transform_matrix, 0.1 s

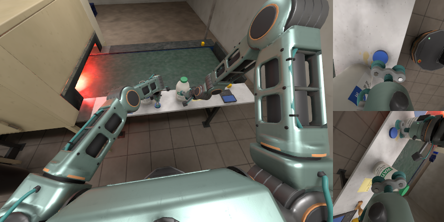R 592 -195 195, 61 26 -75, 39 73 57, 40. L 647 -13 71, -1 -2 -100, -100 5 0, 40. Camera 120 -11 749, 55 -7 -83, -13 -99 0
right matrix: -0.691 0.387 0.611 0.592 0.635 0.729 0.257 -0.195 -0.345 0.565 -0.749 0.195; gripper: 0.040
left matrix: -0.050 -0.999 -0.005 0.647 -0.999 0.050 -0.023 -0.013 0.023 0.004 -1.000 0.071; gripper: 0.040

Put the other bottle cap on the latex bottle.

right matrix: -0.683 0.388 0.619 0.590 0.648 0.713 0.267 -0.198 -0.338 0.583 -0.739 0.198
left matrix: -0.061 -0.998 -0.009 0.649 -0.998 0.061 -0.013 -0.015 0.013 0.008 -1.000 0.067
